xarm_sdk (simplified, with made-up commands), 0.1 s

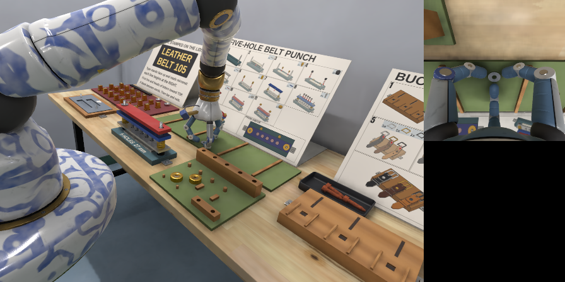R 559 80 7, 0 1 -100, 50 87 0, 30, tips 0 -23 132, 20 11 132, -20 11 132. Base. Camera 29 -448 386, 66 61 -44, 72 -69 10
arm.set_servo_cartesian([559.2, 80.4, 6.7, 179.8, -0.4, 149.9])
arm.set_gripper_position(180)
arm.move_thumb(0.0, -23.2, 131.9)
arm.move_index(20.0, 11.4, 132.0)
arm.move_middle(-20.1, 11.2, 131.8)
base.move(0.0, 0.0, 0.0)

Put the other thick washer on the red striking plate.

arm.set_servo_cartesian([559.2, 80.3, 5.7, 179.8, -0.4, 149.9])
arm.set_gripper_position(150)
arm.move_thumb(0.0, -19.2, 132.9)
arm.move_index(17.0, 9.9, 133.0)
arm.move_middle(-17.1, 9.8, 132.8)
base.move(0.1, -0.1, 0.0)
